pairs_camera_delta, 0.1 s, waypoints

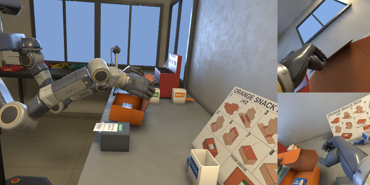R 20 -15 845, 20 28 94, 96 12 -25, 30, tips 15 24 124, 21 70 125, 4 70 125, -12 70 122, -28 73 109. L 18 -82 1101, 95 29 6, -30 89 34, 0, tips 15 -38 124, 20 -54 126, 4 -53 124, -13 -50 122, -28 -50 109. Base. Camera 1204, 6 -97 -25

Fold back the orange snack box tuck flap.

R: position x=+0 y=+1 z=+0 rotation rx=-0.1 ry=+0.0 rz=+0.0 grip=-1 thumb thumb_x=+0 thumb_y=+0 thumb_z=+0 index index_x=+0 index_y=+0 index_z=+0 middle middle_x=+0 middle_y=-1 middle_z=+0 ring ring_x=+0 ring_y=+1 ring_z=+0 little little_x=+0 little_y=+0 little_z=+0 | L: position x=+0 y=-1 z=+0 rotation rx=-0.2 ry=-1.6 rz=+4.1 grip=-1 thumb thumb_x=+0 thumb_y=-1 thumb_z=+0 index index_x=+0 index_y=+0 index_z=+1 middle middle_x=+0 middle_y=+0 middle_z=+1 ring ring_x=+0 ring_y=+0 ring_z=+1 | base forward=+0 left=+0 turn_left=+0.0
